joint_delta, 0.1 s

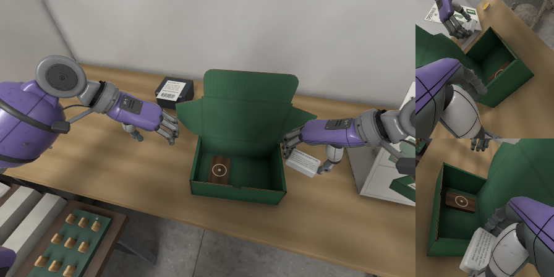R joints 60 41 -24 114 73 -86 -24, 465 -138 133, 0 1 -100, 38 92 1, 61, tips 14 10 124, 21 85 125, 4 86 125, -13 83 121. L joints 44 54 -8 118 86 -79 -54, 443 223 138, 24 -2 -97, -14 99 -5, 68, tips 15 -5 124, 21 -88 125, 4 -88 125, -13 -89 121. Torso joints 409. Base. Camera 169 19 506, 63 16 -76, 24 -97 0

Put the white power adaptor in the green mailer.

R532463458487520475456486t500520497i500488499m500494499r501497500 L500500500500500500499501t500500500i500500500m500499500
